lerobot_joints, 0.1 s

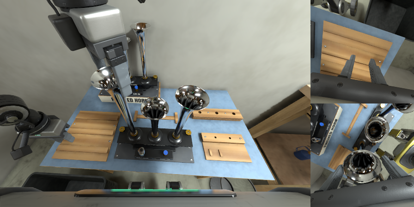R joints 133 -2 -99 90 -46 82 133, 304 95 371, 0 0 -100, -73 -68 0, 96. L joints 98 97 -121 132 -106 74 -141, 263 365 98, 0 0 -100, -2 100 0, 36. Torso joints 459. Base. Head 0 52. Camera 116 0 517, 62 0 -78, 0 -100 0
{"right_j1.pos": 133.3, "right_j2.pos": -2.4, "right_j3.pos": -98.7, "right_j4.pos": 89.8, "right_j5.pos": -46.1, "right_j6.pos": 82.3, "right_j7.pos": 132.7, "right_grip.pos": 87, "left_j1.pos": 97.8, "left_j2.pos": 96.7, "left_j3.pos": -120.5, "left_j4.pos": 132.2, "left_j5.pos": -106.4, "left_j6.pos": 73.7, "left_j7.pos": -140.8, "left_grip.pos": 33, "t1.pos": 458.9, "forward.pos": 0.0, "left.pos": 0.0, "turn_left.pos": 0.0, "pan.pos": 0.0, "tilt.pos": 51.6}

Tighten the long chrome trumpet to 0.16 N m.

{"right_j1.pos": 133.4, "right_j2.pos": -2.6, "right_j3.pos": -98.8, "right_j4.pos": 89.7, "right_j5.pos": -45.9, "right_j6.pos": 82.4, "right_j7.pos": 133.1, "right_grip.pos": 87, "left_j1.pos": 97.8, "left_j2.pos": 96.7, "left_j3.pos": -120.6, "left_j4.pos": 132.2, "left_j5.pos": -106.4, "left_j6.pos": 73.7, "left_j7.pos": -140.7, "left_grip.pos": 33, "t1.pos": 458.9, "forward.pos": 0.0, "left.pos": 0.0, "turn_left.pos": 0.0, "pan.pos": 0.0, "tilt.pos": 51.5}
